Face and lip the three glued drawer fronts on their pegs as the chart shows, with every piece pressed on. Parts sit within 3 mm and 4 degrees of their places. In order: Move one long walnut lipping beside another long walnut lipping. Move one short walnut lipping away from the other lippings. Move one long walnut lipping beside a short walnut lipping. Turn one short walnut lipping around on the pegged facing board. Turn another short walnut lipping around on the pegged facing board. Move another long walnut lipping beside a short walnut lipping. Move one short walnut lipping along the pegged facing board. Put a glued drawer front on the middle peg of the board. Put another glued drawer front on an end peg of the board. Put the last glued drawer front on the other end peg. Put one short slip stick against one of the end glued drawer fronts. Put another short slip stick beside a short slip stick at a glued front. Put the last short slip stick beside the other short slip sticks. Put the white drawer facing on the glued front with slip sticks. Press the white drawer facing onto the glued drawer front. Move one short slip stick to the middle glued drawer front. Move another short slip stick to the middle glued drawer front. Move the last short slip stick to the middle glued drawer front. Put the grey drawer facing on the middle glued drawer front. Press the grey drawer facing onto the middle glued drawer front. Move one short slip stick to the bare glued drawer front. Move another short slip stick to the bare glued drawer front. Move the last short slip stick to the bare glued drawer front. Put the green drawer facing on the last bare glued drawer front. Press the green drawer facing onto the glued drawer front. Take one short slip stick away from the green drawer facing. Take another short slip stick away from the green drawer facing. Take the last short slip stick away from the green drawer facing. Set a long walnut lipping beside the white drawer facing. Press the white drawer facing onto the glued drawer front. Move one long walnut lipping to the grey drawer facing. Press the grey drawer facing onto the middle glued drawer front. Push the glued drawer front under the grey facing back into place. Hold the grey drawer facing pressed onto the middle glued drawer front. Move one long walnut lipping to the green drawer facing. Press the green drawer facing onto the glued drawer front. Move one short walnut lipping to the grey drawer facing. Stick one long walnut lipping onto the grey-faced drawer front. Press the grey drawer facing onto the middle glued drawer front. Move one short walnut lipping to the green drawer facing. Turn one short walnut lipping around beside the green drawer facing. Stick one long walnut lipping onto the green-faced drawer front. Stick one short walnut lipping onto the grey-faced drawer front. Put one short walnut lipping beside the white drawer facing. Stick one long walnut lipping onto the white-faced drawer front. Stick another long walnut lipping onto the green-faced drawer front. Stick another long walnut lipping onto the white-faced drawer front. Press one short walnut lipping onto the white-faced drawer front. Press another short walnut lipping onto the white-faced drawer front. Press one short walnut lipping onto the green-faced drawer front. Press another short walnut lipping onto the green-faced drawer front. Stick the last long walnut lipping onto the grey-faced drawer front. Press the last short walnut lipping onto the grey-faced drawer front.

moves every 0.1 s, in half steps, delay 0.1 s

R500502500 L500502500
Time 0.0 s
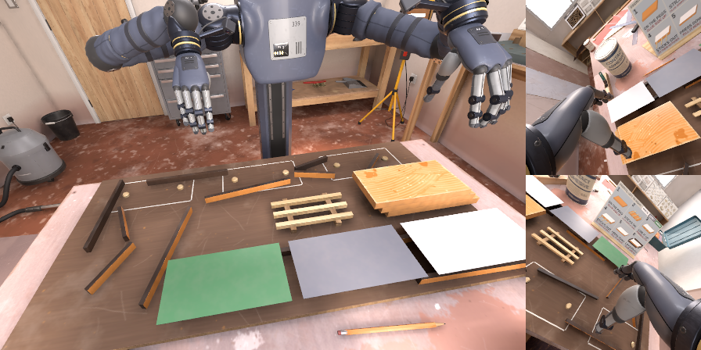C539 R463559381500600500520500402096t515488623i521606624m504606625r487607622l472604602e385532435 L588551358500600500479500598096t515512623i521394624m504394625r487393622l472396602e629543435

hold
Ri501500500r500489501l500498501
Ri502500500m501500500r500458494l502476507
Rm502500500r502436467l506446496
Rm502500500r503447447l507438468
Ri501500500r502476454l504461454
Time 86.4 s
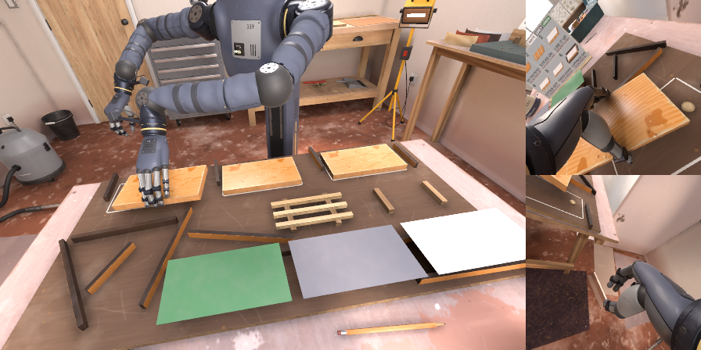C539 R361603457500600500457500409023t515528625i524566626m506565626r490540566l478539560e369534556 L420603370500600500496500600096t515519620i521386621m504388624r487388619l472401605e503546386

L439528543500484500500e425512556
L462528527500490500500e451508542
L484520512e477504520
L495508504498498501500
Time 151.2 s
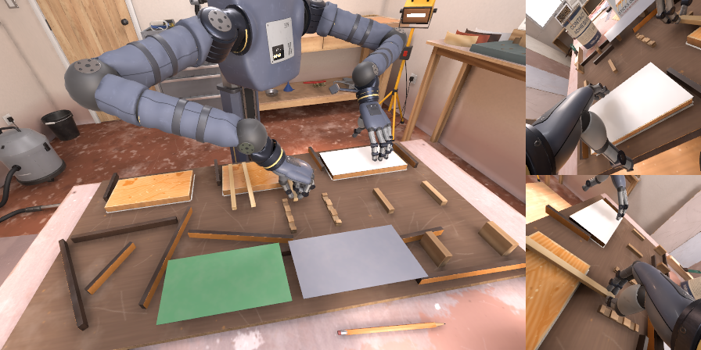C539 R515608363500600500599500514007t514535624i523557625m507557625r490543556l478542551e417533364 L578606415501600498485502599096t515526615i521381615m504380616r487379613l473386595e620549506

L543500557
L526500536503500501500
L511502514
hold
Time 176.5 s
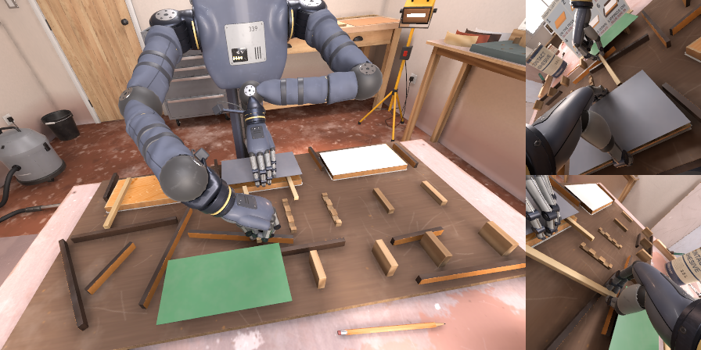C539 R489605328500600500598500519007t515537624i523558626m507559625r491540557l479541552e422553385 L488609390499600499484501599096t515520618i521386619m504386621r488387618l472393601e565557416

R389488501500502500500
R393492514500504500500
R396496524r500502499
R397500535e403498538
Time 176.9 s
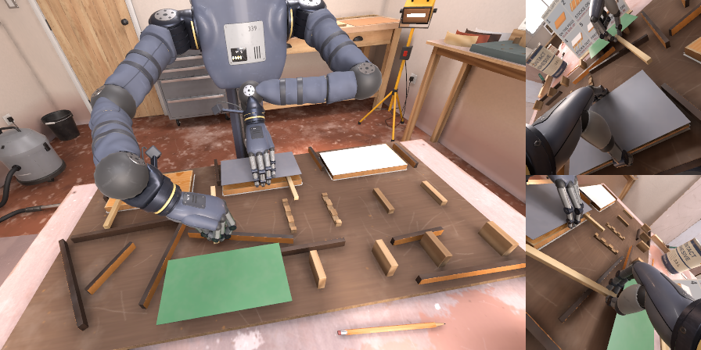C539 R465602328500600499599500517007t515537624i523558626m506559624r490541557l478542551e403552388 L488609390499600499484501599096t515520618i521386619m504386621r488387618l472393601e565557416

R399504540502502499500e407496546
R401508548e411496550
R406510554
R413512558501502502500
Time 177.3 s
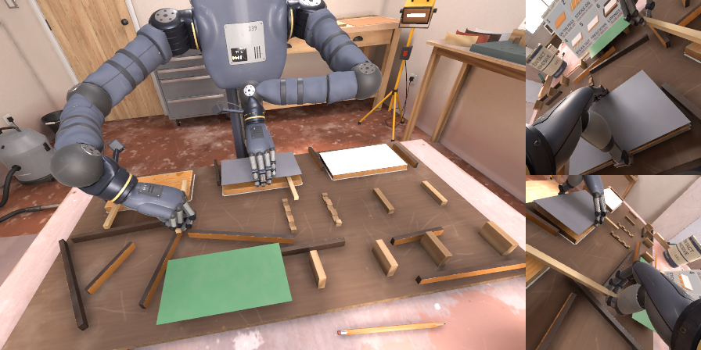C539 R443602336501600499599499516007t515537624i523558626m506559624r490543556l478542551e383552398 L488609390499600499484501599096t515520618i521386619m504386621r488387618l472393601e565557416

R420516559
R441524544
R466532526
R487524511502500499500
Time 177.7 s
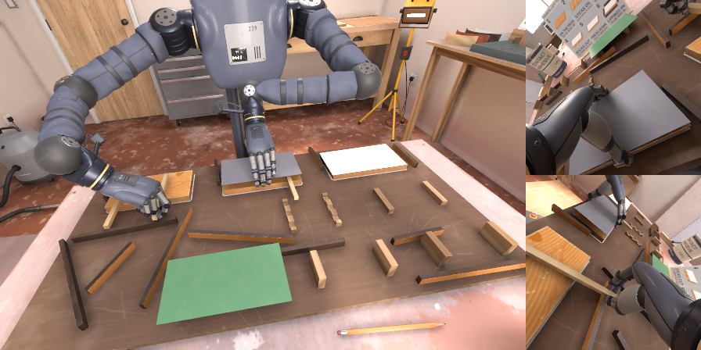C539 R426605348500600499599500515007t515537624i523558626m506559624r490543556l478542551e368551411 L488609391499600499484501599096t515520618i521386619m504386621r488387618l472393601e565557416

R499512503
R500504500
hold
hold
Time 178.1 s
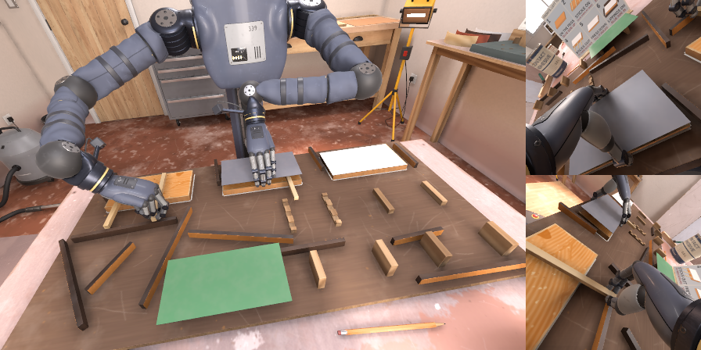C539 R424608349501600500599499515007t515537624i523558626m506559624r490543556l478542551e367552412 L488609390499600499484501599096t515520618i521386619m504386621r488387618l472393601e565557416

hold
R502502499t501510497i499494498m500496498
Rt499500500i500499500m500499500
Rt500498500i500502500m500501500
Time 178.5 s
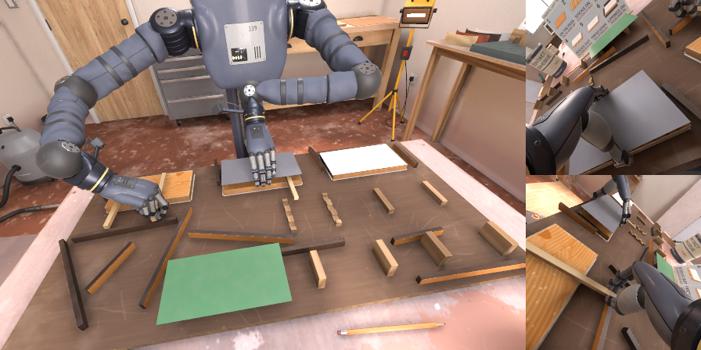C539 R424608349500600500599500515008t515536624i523558626m506559624r490543556l478542551e367552412 L488609390499600499484501599096t515520618i521386619m504386621r488387618l472393601e565557416

R502498499t500498500i500503500m500503500
R507482501t500497500i500504500m500504500
R519464502t500493500i500507500m500507500r500499502l500499501
R547462506r500497503l500499504
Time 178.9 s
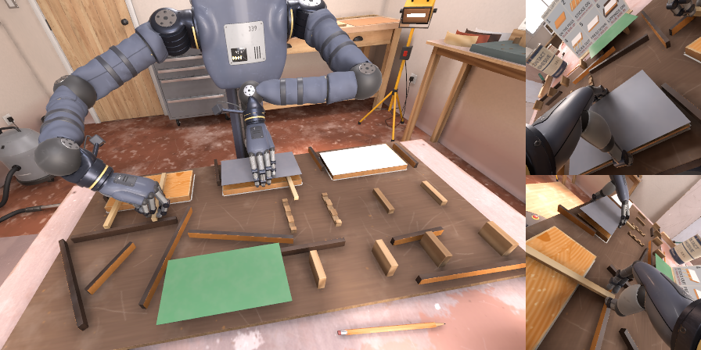C539 R425605350500600500599500515014t514533624i523562626m506562625r490543556l478542551e366551412 L488609390499600499484501599096t515520618i521386619m504386621r488387618l472393601e565557416

R577468512t501496500m500503501r500498506l500499503
R594478514r500499504l501499505e524498473
R600490514l501499504
R603496514r500501504l501499504
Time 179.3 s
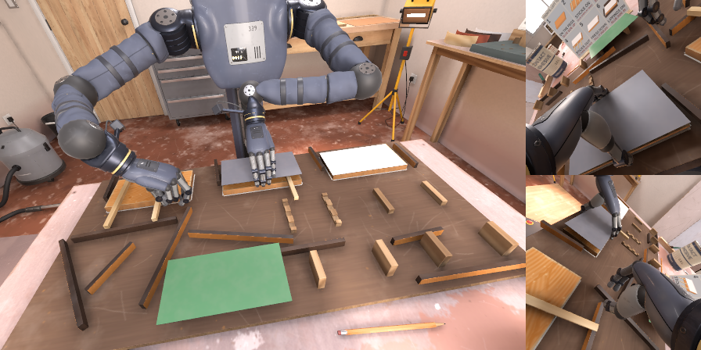C539 R444598352500600500599500515024t515528624i523567626m506567626r490540562l479540557e372551407 L488609390499600499484501599096t515520618i521386619m504386621r488387618l472393601e565557416

R602498517500498500500
R601498515r500500502
R601500515r500500502l500500501
R604500516r500499501e556506464
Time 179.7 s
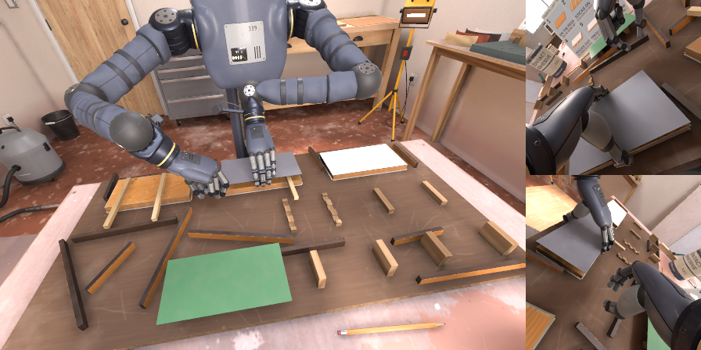C539 R463598355500600500599500516024t515528624i523567626m506567626r490541565l479539559e380554401 L488609390499600499484501599096t515520618i521386619m504386621r488387618l472393601e565557416

R603500514e560502464
R601502515
R601504515
R601508515
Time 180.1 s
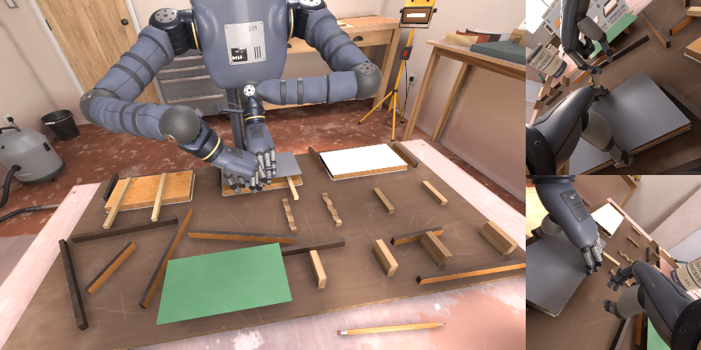C539 R486598359500600500599500516024t515528624i523567626m506566626r490540566l479539560e393556393 L488609390499600499484501599096t515520618i521386619m504386621r488387618l472393601e565557416

R601512515499498498500
R598514514
R589516514
R563524511e552504492
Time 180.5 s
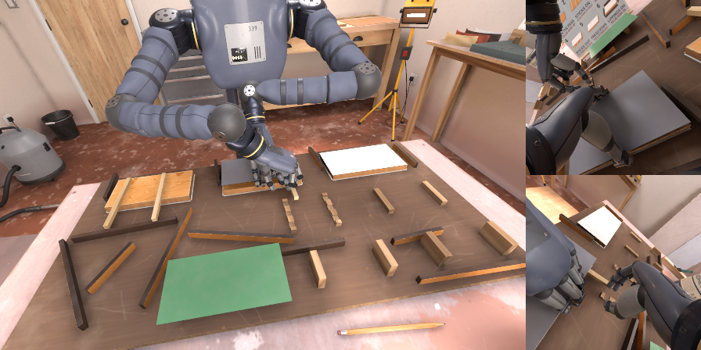C539 R507600362500600500599500516024t515528624i523567626m506566626r490540566l479539560e411559389 L488609390499600499484501599096t515520618i521386619m504386621r488387618l472393601e565557416

R536530505e530504497
R514522502
R505512502
hold
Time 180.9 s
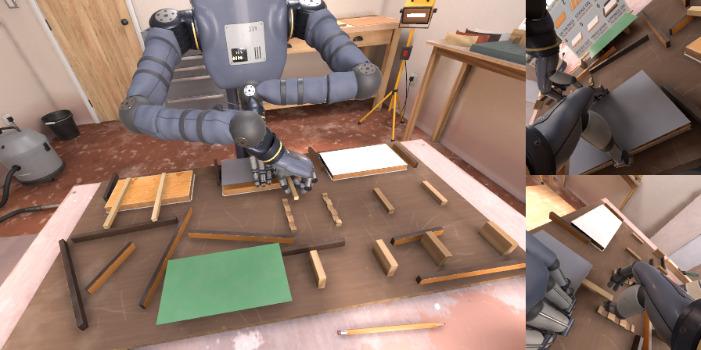C539 R514604363500600500599500516024t515528624i523567626m506566626r490540566l479539560e419560388 L488609390499600499484501599096t515520618i521386619m504386621r488387618l472393601e565557416

hold
hold
R498514496501500502500t500505500i500494500m500494500
R498526496
R499520498t500505500i500493500m500494500
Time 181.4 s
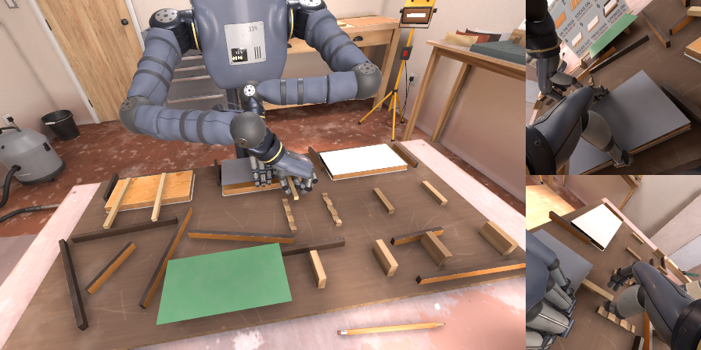C539 R514605363500600500599500516023t515528624i523566626m506566626r490540566l479539560e419560388 L488609390499600499484501599096t515520618i521386619m504386621r488387618l472393601e565557416

R499508498t500504500i500493500m500494500
Rt500504500
R500502500t500504500
Rt500506498i500496498m500497498
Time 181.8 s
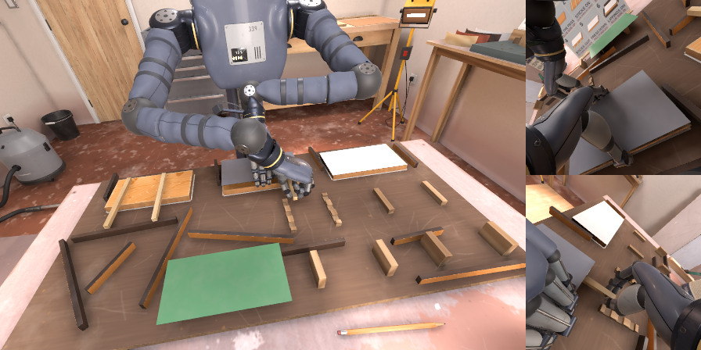C539 R514608363500600500599500516010t515533625i524558626m506558626r490540566l479539560e419561389 L488609390499600499484501599096t515520618i521386619m504386621r488387618l472393601e565557416

R501502497t501515494i499492496m499493496r500500498l500500498
R502498490t502519493i498490496m499492495r500500497l501500497
R505494478t502517494i498492497m499493496
R509494451t503520492i498490496m500491495r500500497l501501497
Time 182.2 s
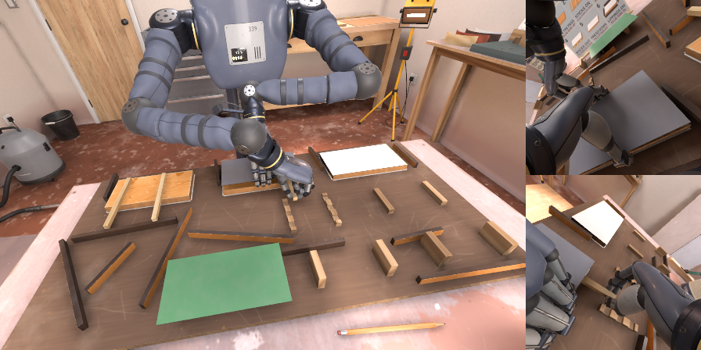C539 R514608362500600500599500516007t515535624i524557625m506557625r490540564l479539558e420561389 L488609390499600499484501599096t515520618i521386619m504386621r488387618l472393601e565557416

R512498429t503521492i498489496r500500497
R514502420t503522491i498488495m500490495l500500498
R515502417r500500497l500500498
R512502425l500500498
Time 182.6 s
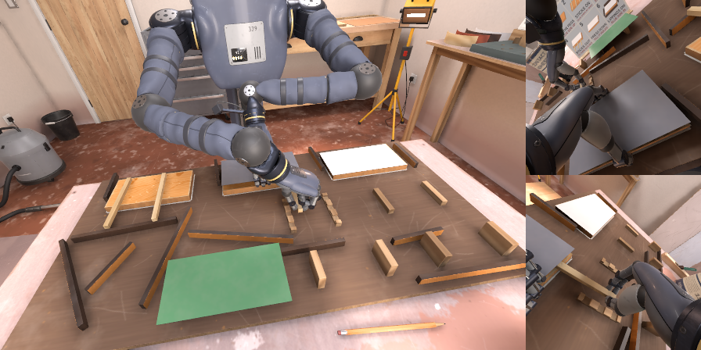C539 R516607348500600501599500516007t515535624i524557625m507557625r490540561l479540555e430558387 L488609390499600499484501599096t515520618i521386619m504386621r488387618l472393601e565557416

R510500433t502521492m498490496r500501497l500501498
R497496439i497489496l500501498
R462482445
R426472449t503519493m500491496r499501499
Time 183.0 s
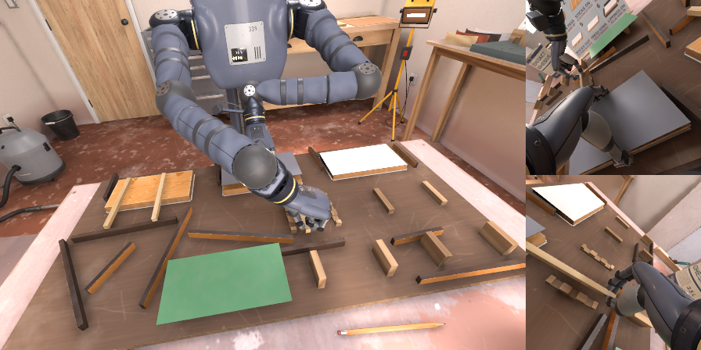C539 R518606333500600501599500517007t515535624i524556625m506557625r491541558l479541553e447551387 L488609390499600499484501599096t515520618i521386619m504386621r488387618l472393601e565557416

R407468456i498489496l500501499
R403470465t503518493m500492496r499501499e430482485
R401474479498502501500i498490496r500501499
R397482494t502517494r500502499
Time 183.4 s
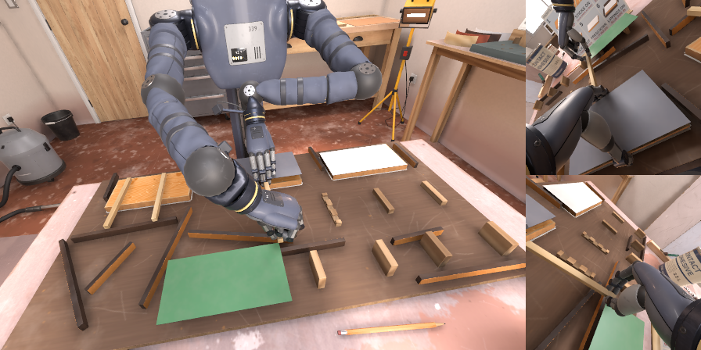C539 R500599324500600500599500516007t515535624i524557626m506557625r490542557l478542551e437546384 L488609390499600499484501599096t515520618i521386619m504386621r488387618l472393601e565557416

R395492509
R394498520t502518493
R397504530
R399508536
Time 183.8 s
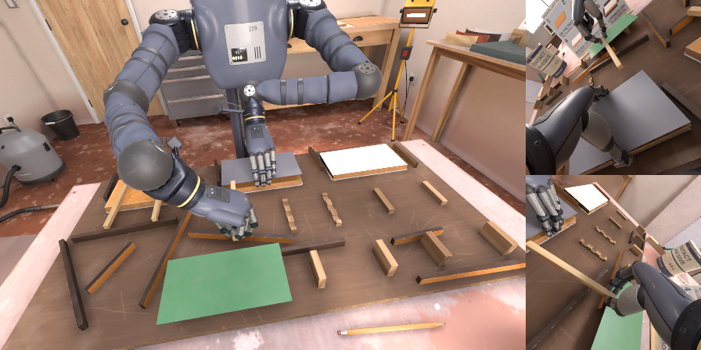C539 R477596325500600499599501516007t515535624i523557625m506557625r490543556l478542551e413550385 L488609390499600499484501599096t515520618i521386619m504386621r488387618l472393601e565557416

R406512544t502520493i498489496e399508538
R410518553m500491496
R415522559503502501500
R420526564
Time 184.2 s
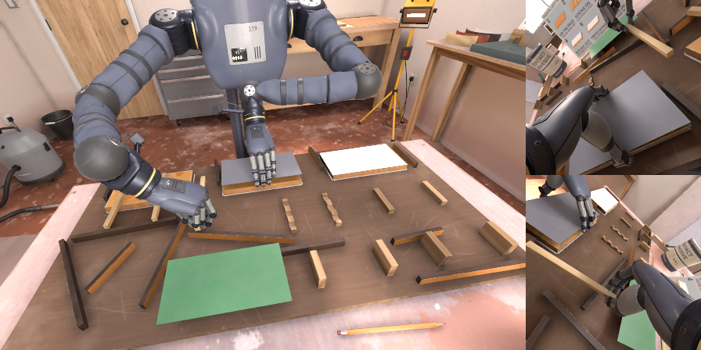C539 R456598334500600499599501516007t515535624i523557626m506557625r490543556l478542551e391553394 L488609390499600499484501599096t515520618i521386619m504386621r488387618l472393601e565557416

R422526564t502519493m499492496
R431528558t502518493i498490496
R453534541t502517494m499493497
R477534520
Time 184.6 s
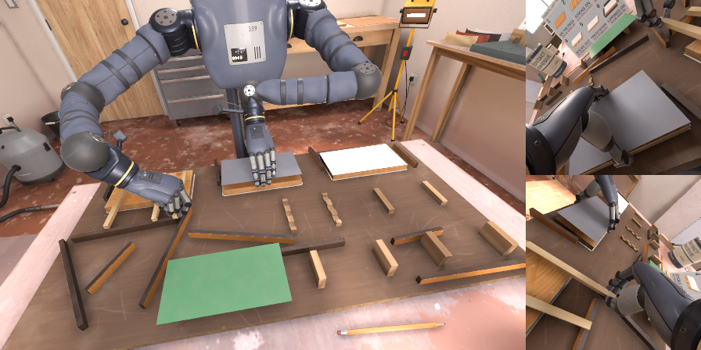C539 R437605349499600499599501514007t515535624i523557626m506557625r490543556l478542551e371554409 L488609391499600499484501599096t515520618i521386619m504386621r488387618l472393601e565557416

R492522506i499490496
R498510501
hold
hold
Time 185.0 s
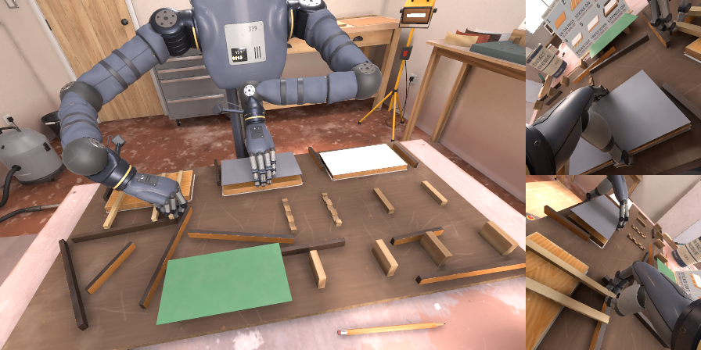C539 R435608351500600500599501515007t515535624i524556625m506557625r490543556l478542551e370555410 L488609390499600499484501599096t515520618i521386619m504386621r488387618l472393601e565557416

L496508497
L495512494
L497516495
L499516498
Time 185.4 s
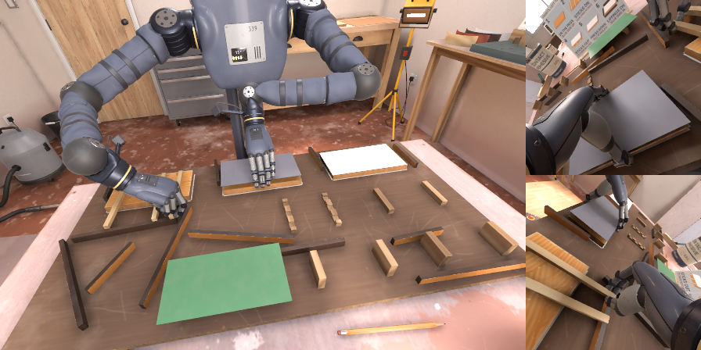C539 R435608351500600500599500515007t515535624i524556625m506557625r490543556l478542551e370555410 L487610390499600499484501599096t515520618i521386619m504386621r488387618l472393601e565558416

R500506500500500500500 L500514500
L502512499
L502508499
L502506499500500500500
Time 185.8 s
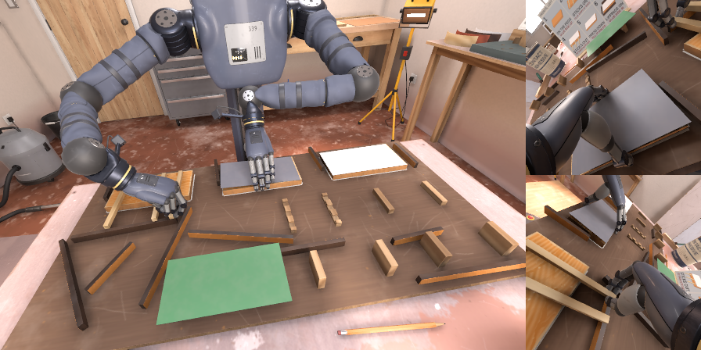C539 R435608351500600500599500515007t515535624i524556625m506557625r490543556l478542551e370555410 L487612390499600499484501599096t515521618i521387619m504386621r488387618l472393601e564559416

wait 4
L501502497
L501504497
L501504497
hold
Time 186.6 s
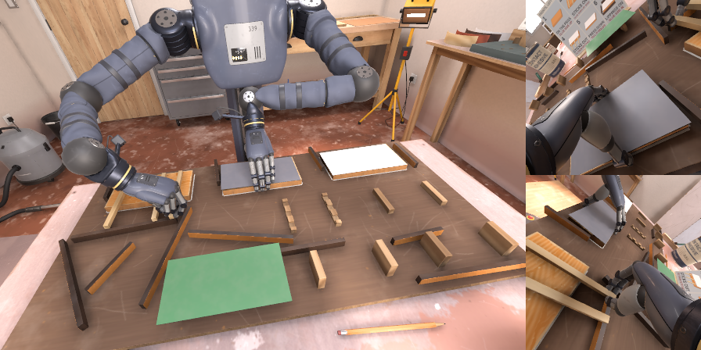C539 R435608351500600500599500515007t515535624i524556625m506557625r490543556l478542551e370555410 L487613390499600499484501599096t515521618i521387619m504386621r488387618l472393601e564559416

hold
Lt500499501i500501501
Lt500499500i500499500
Lt501502499i500498499m500498499r500498499l500498499
Rt503518493 Lt501503499i500497498m500497498r500497498l500497498
Lt504504498i500496497m500495497r500495497l500496497
Lt501505497i500495496m500494496r500493495l501495496
Lt497504497i500496497l500492493
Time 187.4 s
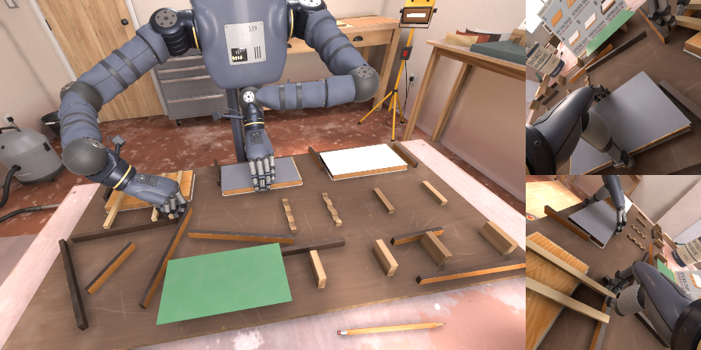C539 R435608351500600500599500515007t515535624i524556625m506557625r490543556l478542551e370555410 L487613390499600499484501599096t517524617i521384618m504383619r488384616l472391599e564559416

Rt503520493i497489496m500492497 Lt497502498i500497498m500497498r500496497l500493494
Rt503520492m500492496 Ll499495496
Ll499496497
Ll499497497
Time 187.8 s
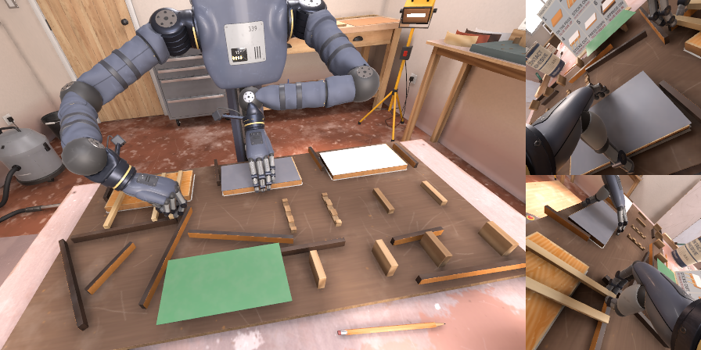C539 R435608351500600500599500515007t515535624i523557625m507557625r490543556l478542551e370555410 L487613390499600499484501599096t515528614i521379615m504379616r488378612l472384593e564559416

Rt503520493
hold
hold
L502494499
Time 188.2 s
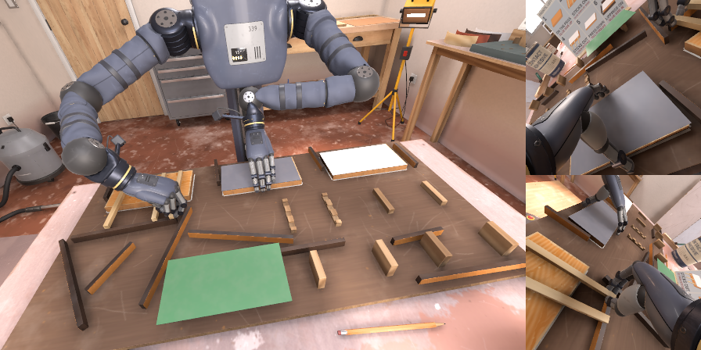C539 R435608351500600500599500515007t515535624i523557626m507557625r490543556l478542551e370555410 L487613390499600499484501599096t515528614i521379615m504379616r488378612l472383593e564559416

L502482499
Rt503519493m499493497 L500472500
Rt503518493 L500472500e500478491
Ri499490496 L500478500
